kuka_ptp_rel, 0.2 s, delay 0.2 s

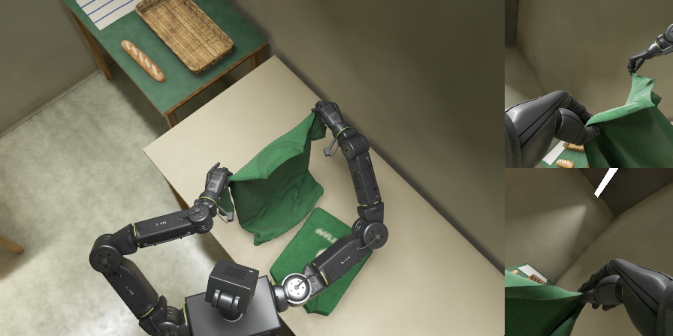R joints 91 73 -55 80 100 -42 -14, 610 -440 490, 72 21 -66, 63 19 75, 0, tips 12 36 106, 22 42 105, 3 42 107, -11 38 103, -23 40 92. L joints 131 25 -88 114 61 -59 89, 456 -98 490, 45 -43 -78, -73 32 -60, 0, tips 15 -32 104, 17 -43 106, 5 -40 106, -11 -38 102, -23 -75 92. Torso joints 688. Base. Camera -200 -64 2030, 39 -7 -92, -26 -97 -4

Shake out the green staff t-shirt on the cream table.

R: PTP_REL {A1 -1.89, A2 -2.42, A3 -1.14, A4 -1.58, A5 -1.05, A6 2.35, A7 -0.36}
L: PTP_REL {A1 -2.57, A2 1.49, A3 -2.59, A4 -0.49, A5 -2.06, A6 3.47, A7 -1.05}
SET_torso({t1 1.0})
